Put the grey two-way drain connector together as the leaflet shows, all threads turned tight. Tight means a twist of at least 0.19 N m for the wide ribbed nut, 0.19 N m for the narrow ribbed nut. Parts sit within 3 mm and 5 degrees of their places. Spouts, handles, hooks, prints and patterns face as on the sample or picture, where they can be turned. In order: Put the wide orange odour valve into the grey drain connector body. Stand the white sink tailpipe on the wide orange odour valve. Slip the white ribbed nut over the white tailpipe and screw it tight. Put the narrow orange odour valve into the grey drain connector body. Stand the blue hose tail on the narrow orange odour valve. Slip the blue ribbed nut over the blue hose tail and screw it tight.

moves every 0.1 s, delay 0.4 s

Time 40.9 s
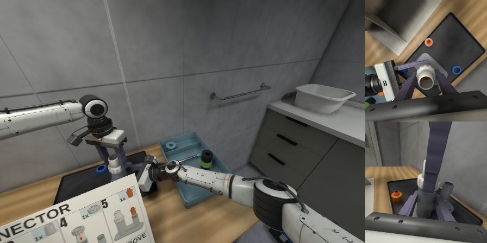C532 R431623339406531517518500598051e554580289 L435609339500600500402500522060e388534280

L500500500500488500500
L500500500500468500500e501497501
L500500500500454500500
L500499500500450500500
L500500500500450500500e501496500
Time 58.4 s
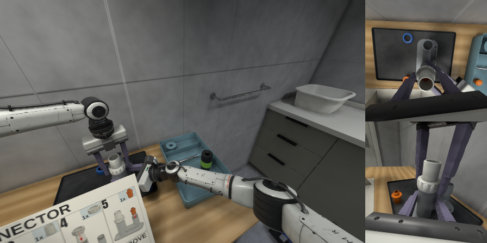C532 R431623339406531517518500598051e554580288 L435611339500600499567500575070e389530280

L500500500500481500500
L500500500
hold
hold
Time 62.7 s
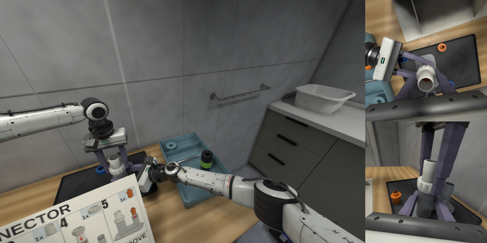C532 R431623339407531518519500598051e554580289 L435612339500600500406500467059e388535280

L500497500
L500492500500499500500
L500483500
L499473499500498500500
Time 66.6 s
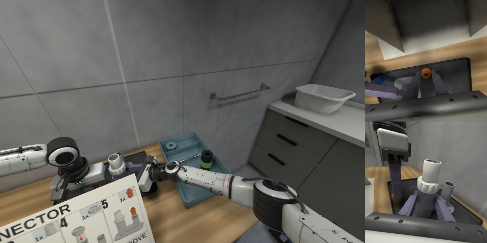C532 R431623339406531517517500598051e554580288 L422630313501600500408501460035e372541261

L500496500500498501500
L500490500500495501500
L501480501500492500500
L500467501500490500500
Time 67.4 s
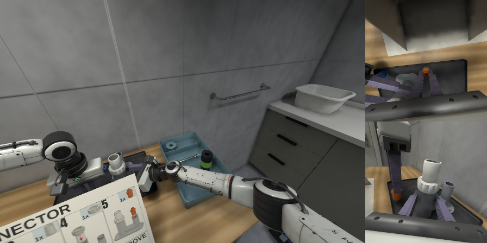C532 R431623339406531517517500598051e554580288 L422621314500600500414500450018e372539260

L501452516500489500500
L501454522499488500500
L502461531499488500500
L502470540500488501500
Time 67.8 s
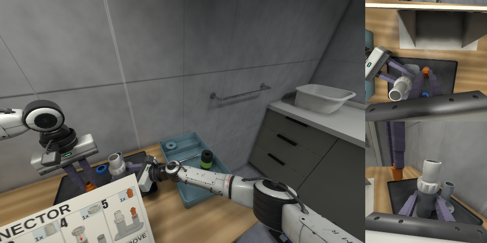C532 R431623339406531517517500598051e554580289 L422598317501600500424501435018e373531260

L503485546501488501500
L503501549501489500500e529494530
L503516548501489500500
L502527545501488501500
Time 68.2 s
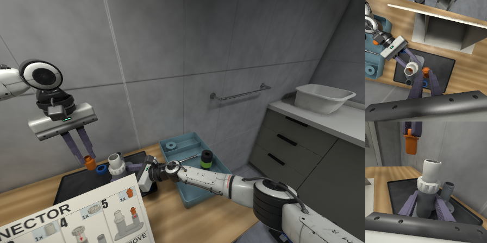C532 R431623339406531517518500598051e554580289 L423581330501600499437499422018e381524270

L502534538501488501500
L501537530502488501500
L500533519502490501500
L499525509501492500500
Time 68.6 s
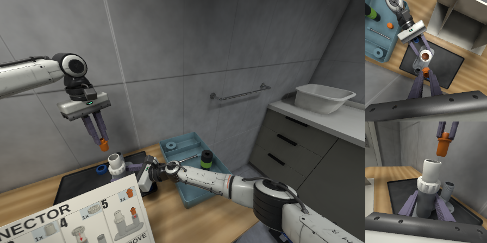C532 R431623339406531517518500598051e554580289 L425585351501600498452499412018e394525283

L499514504501494500500
L500506501
hold
hold
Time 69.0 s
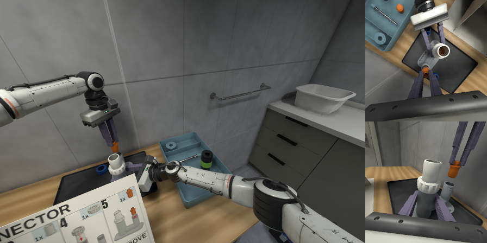C532 R431623339406531517517500598051e554580288 L425599360500600499467500406018e401532289

hold
L500505500
L500509500e500501500
L500511500e500501500
L500511500
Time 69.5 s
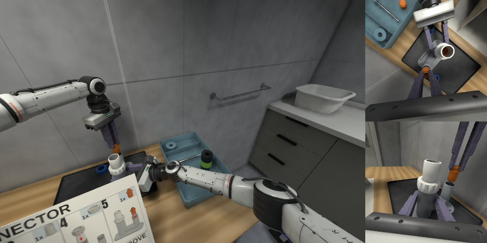C532 R431623339406531517517500598051e554580288 L425600360500600500469500405018e401532289

L500516500
L499519500
L500517500
L500513500
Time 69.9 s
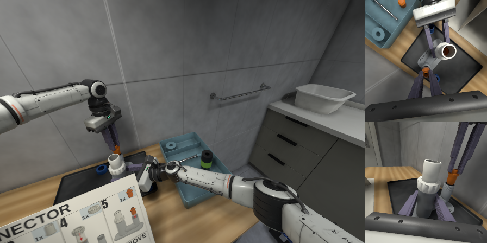C532 R431623339406531517517500598051e554580289 L425604360500600500469500405018e401533289

hold
L500501500
hold
hold
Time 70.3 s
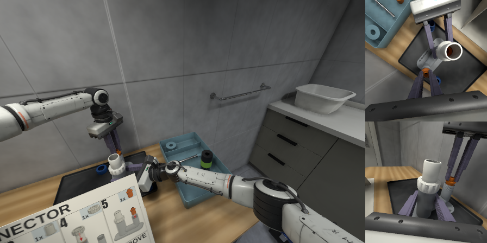C532 R431623339406531517518500598051e554580288 L425612360500600500469500405018e401537289

R500500500500500500523 L500501500500500500526
hold
hold
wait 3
R503499500 L500496500500498500500
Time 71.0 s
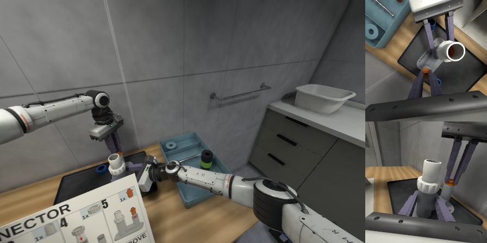C532 R431623339406531517517500598051e554580289 L425613360500600500469500405028e401537289

R509497499 L500490500500495500500
R519493497 L502480499500492500500
R529490495 L504468497500489500500
R536488495e541486505 L510460494500487500500e500478497
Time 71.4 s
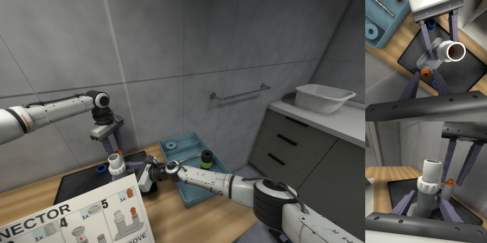C532 R431623339406531517518500598074e554580289 L425612360500600500470500405044e401537289

R540487495e542485502 L517457489500486500500
R541486497e541488498 L526464483499487500500
R540487498 L535478476499487500500
R540488501 L540495474500487500500
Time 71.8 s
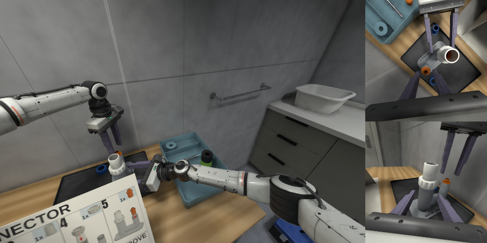C532 R443619337406531517518500598074e569576291 L427599359500600500486500401044e400531288

R540487505 L540509474500487500500
R539487509 L538521475499487500500
R538488513 L535531477499487499500
R535490519 L529538480499486499500e506510506
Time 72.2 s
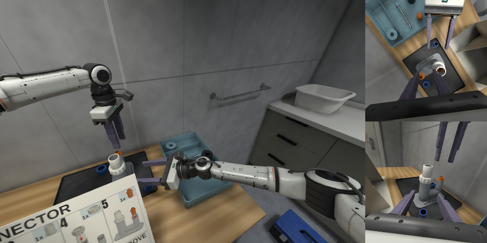C532 R461613337406531517518500598074e586571288 L442589349500600501506501400044e399524287

R531492526 L524542484500486499500e506512506
R526494531 L519544488500487500500e506516506
R520495534 L512543492499487500500e508518507
R513497530 L507535496500488499500
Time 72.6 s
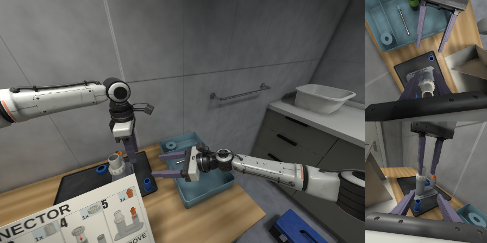C532 R478608342406531517518500598074e597568285 L457602339500600500526500404044e401528289

R507499523 L502523498500490499500
R502499513 L501512499500494500500
R501500505
hold
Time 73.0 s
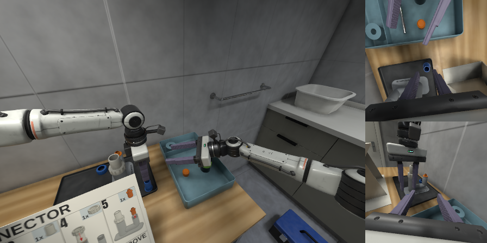C532 R488606356406531516517500599074e595567286 L463620335500600500545500411044e404535291

hold
hold
hold
L499505500
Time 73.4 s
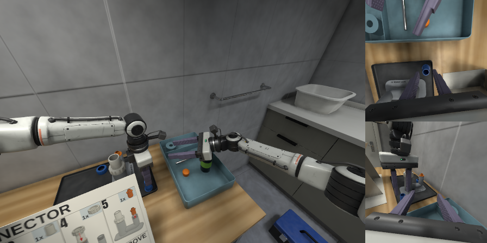C532 R489606359406531517517500598074e592567287 L463623335500600500550500413044e405536292

L499511500
L500518500
L501522500
L500520500
L499513500
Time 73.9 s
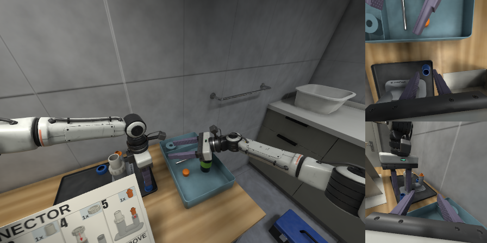C532 R489606359406531517518500598074e592567287 L463625335500600500550500413044e405538292

L500506500
hold
hold
hold
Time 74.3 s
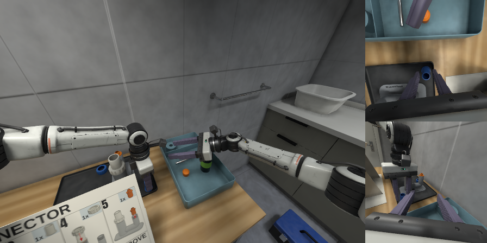C532 R489606359406531517518500598074e592567287 L463633335500600500550500413044e406542292

L500500500500500500479
hold
hold
hold
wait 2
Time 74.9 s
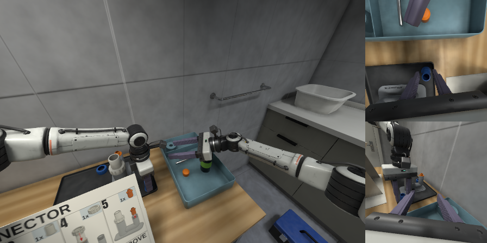C532 R489606359406531517518500598074e592567287 L463634335500600500550500413041e406542292

R499500499 L500497500500498500495
R497501498 L500491500500494500500e499493500
R494502497 L500481501500490500500e497488498
R491503495 L499471501500487500500e497484498
R487504492 L498462501500486500500e495479496
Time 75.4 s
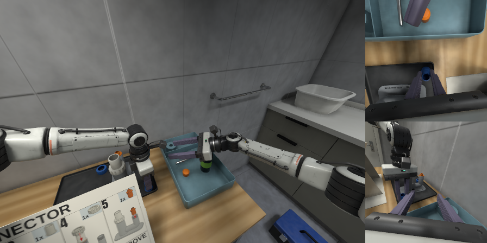C532 R488606359406531517517500598074e592567287 L463634335500600500551500414027e406542292

R483504489 L497455502500486500500
R479505486 L495452503499485500500
R477507485 L492452505499485500500
R476507485 L488454508500485500500
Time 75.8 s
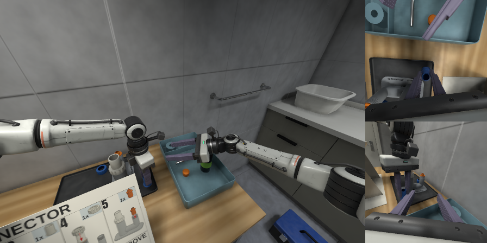C532 R484607357406531517518500598074e592568287 L463621335500600500566500424027e404535291

R475507485 L484456510500486500500e496480493
R475507484 L478461514499486500500e498482494
R476507484 L471468518499485500500
R475507484 L466481522500485500500
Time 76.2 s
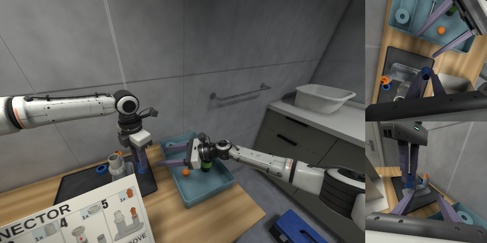C532 R474610351406531517518500598074e589570288 L459600337500600500581500442027e402526288

R475507485 L462495525501486501500
R477507485 L461509526500486501500
R479507487 L463519525500485501500
R482506489 L468524522501485501500e501510503
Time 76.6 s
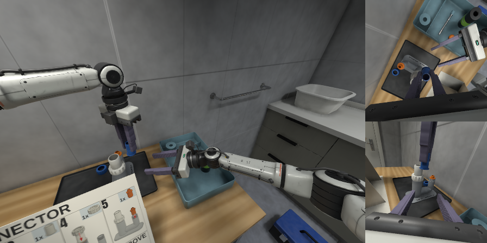C532 R463613344406531517518500598074e584572289 L447586345501600500592499462027e400521286

R486504491 L473526518501486501500
R490502493 L481523513501487500500
R494502496 L489517507501489500500
R497501498 L495509503500493500500
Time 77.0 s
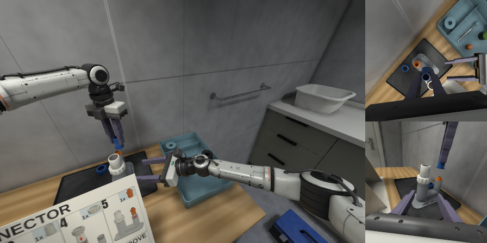C532 R454616338406531517517500598074e579574289 L431593356500600499599499483027e401525287

R499500499 L498503501
hold
hold
R496501501 L501504500
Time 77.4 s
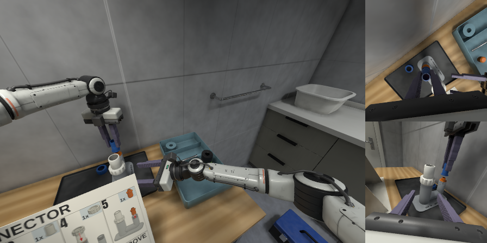C532 R450617336406531517518500598074e577574290 L425600360501600500600499499027e401530289

R491503502 L501508500
R484506502 L501511500
R479507503 L500510501501500501500
R477507504 L500510500
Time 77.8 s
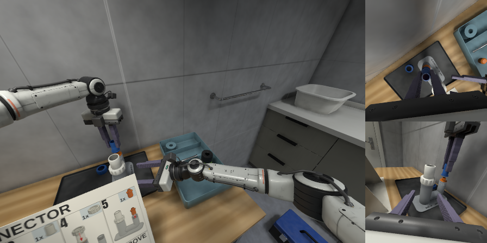C532 R450617336406531517517500598074e576574290 L425601360501600500600499500027e401530289

R477507504 L500509500
R477508504 L500505500
R478508504 L500501500
R483506503
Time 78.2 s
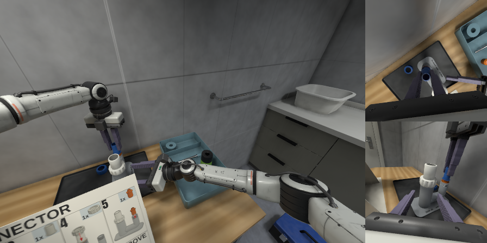C532 R441620337406531516517500598074e567577290 L425606360500600501600500500027e401532289

R489504502
R495502501
hold
hold
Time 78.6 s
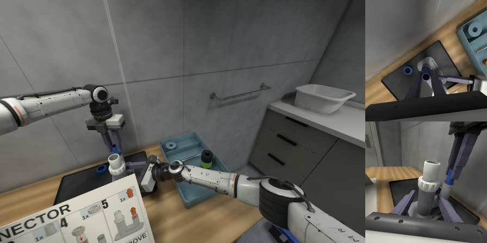C532 R432623339406531516517500599074e555580289 L425607360500600501600500500027e401533289

R500500500500500500460 L500501500500500500531
R500500500500500500460
R500500500500500500460
hold
R500500501500500500460
R500500500500500500480
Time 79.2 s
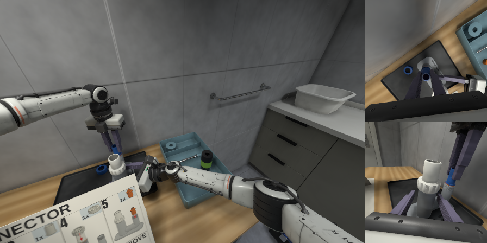C532 R431623339406531517517500598074e554580288 L425607360500600501600500500027e401533289

L500499500500499500500
L500495500500495500500
L499489500500491500500
L498480500500487500500
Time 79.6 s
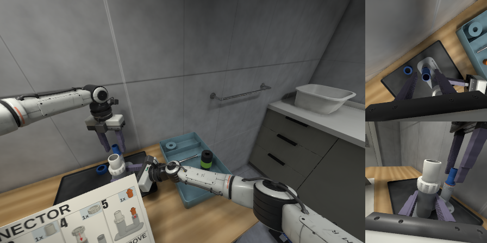C532 R431623339406531517517500598051e554580288 L425607360500600500600500500058e401533289

L494473499500484500500e499485497
L484471498500484500500e496484495
L474475497500484499500
L467493495499483499500
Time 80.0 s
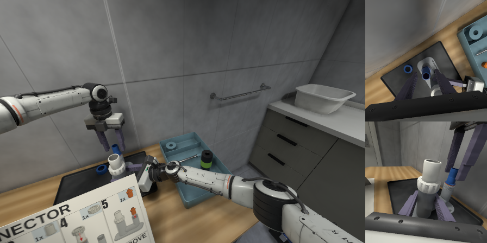C532 R431623339406531517517500598051e554580288 L425604360500600500600500510058e401531289

L465512496500483500500
L469528496500483500500
L475535497500483500500
L482540498500483501500e495516500
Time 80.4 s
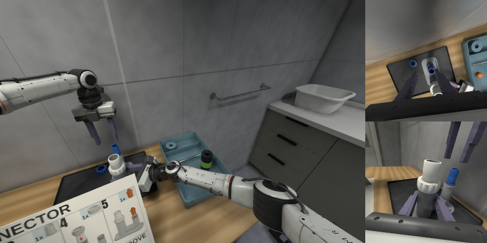C532 R431623339406531517517500598051e554580288 L416593359501600501594499534058e397526285

L488541499500484501500e499514502
L493537499500484500500
L496531500500484500500
L498522500500486500500
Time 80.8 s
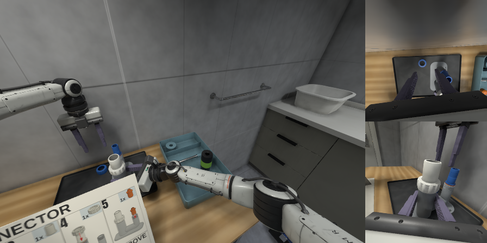C532 R431623339406531517517500598051e554580288 L404606358500600500581500558058e392533283

L500513500501489500500
L500506500501494500500
hold
hold
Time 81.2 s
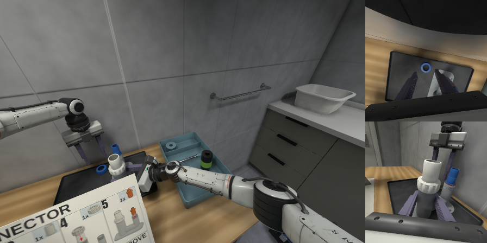C532 R431623339406531517518500598051e554580288 L401621357500600500565500576058e393539284

hold
L500503500
L500509500
L500517501
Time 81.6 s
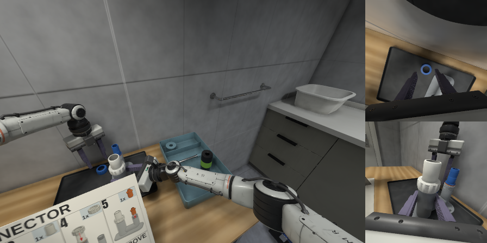C532 R431623339406531517517500598051e554580288 L401623357500600500559500581058e393539284

L500523501
L500525500
L500524500
L500518500
L500512500
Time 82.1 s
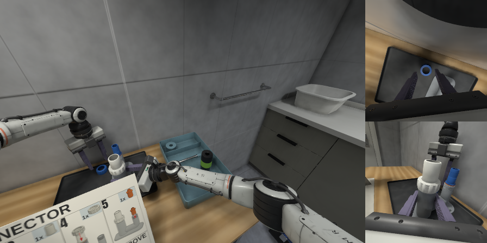C532 R431623339406531517517500598051e554580288 L401629357500600500559500581058e394543285

hold
L500501500
hold
hold
